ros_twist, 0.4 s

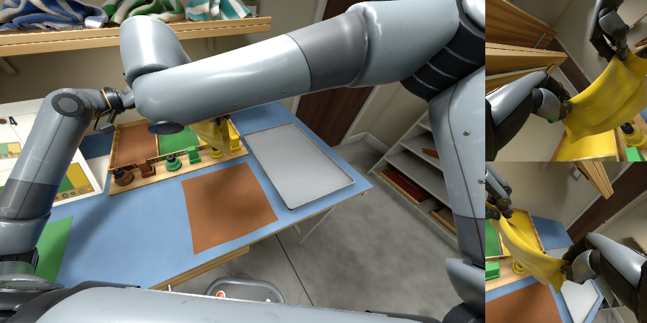R 487 100 1047, 11 -10 -99, 91 -39 14, 0, tips 18 45 121, 24 58 125, 6 52 123, -14 43 57. L 570 252 1035, 48 -51 -72, -49 52 -70, 0, tips 19 -46 120, 25 -61 125, 6 -60 125, -13 -54 121. Base. Head 5 49. Camera 128 7 1297, 66 5 -75, 8 -100 0

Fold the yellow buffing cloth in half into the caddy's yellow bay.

right_twist: {linear: {x: 0.039, y: 0.024, z: 0.011}, angular: {x: -0.03, y: -0.13, z: -0.15}}
right_gripper: {position: 0.000}
right_thumb: {thumb_x: 0.000, thumb_y: 0.000, thumb_z: 0.000}
right_index: {index_x: 0.000, index_y: 0.000, index_z: 0.000}
right_middle: {middle_x: 0.000, middle_y: 0.000, middle_z: 0.000}
right_ring: {ring_x: 0.000, ring_y: 0.000, ring_z: 0.000}
left_twist: {linear: {x: 0.068, y: 0.010, z: -0.006}, angular: {x: -0.15, y: -0.15, z: -0.15}}
left_gripper: {position: 0.000}
left_thumb: {thumb_x: 0.000, thumb_y: 0.000, thumb_z: 0.000}
left_index: {index_x: 0.000, index_y: 0.000, index_z: 0.000}
left_middle: {middle_x: 0.000, middle_y: 0.000, middle_z: 0.000}
left_ring: {ring_x: 0.000, ring_y: 0.000, ring_z: 0.000}
cmd_vel: {linear: {x: 0.000, y: 0.000}, angular: {z: 0.000}}
head: {pan: 0.00, tilt: 0.00}
